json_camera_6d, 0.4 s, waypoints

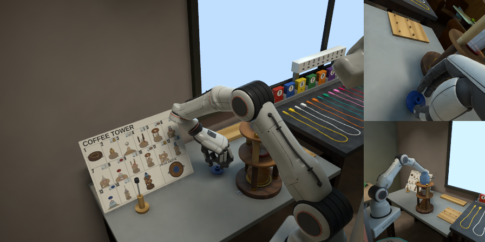R 153 186 1385, 8 85 51, 98 4 -21, 29, tips 21 41 177, 34 91 178, 9 91 178, -14 57 94, -30 55 85. Base. Camera 935, -7 -85 -52
{"arm": {"position": [0.153, 0.186, 1.385], "rotation": [0.200, -0.518, 0.832, 0.977, 0.036, -0.212], "gripper": 0.029, "thumb": [0.021, 0.041, 0.177], "index": [0.034, 0.091, 0.178], "middle": [0.009, 0.091, 0.178], "ring": [-0.014, 0.057, 0.094], "little": [-0.030, 0.055, 0.085]}, "base": [0.000, 0.000, 0.000]}

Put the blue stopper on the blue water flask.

{"arm": {"position": [0.154, 0.200, 1.393], "rotation": [0.200, -0.518, 0.832, 0.977, 0.036, -0.212], "gripper": 0.029, "thumb": [0.021, 0.041, 0.177], "index": [0.034, 0.091, 0.178], "middle": [0.009, 0.091, 0.178], "ring": [-0.014, 0.057, 0.094], "little": [-0.030, 0.056, 0.085]}, "base": [0.000, 0.000, 0.000]}
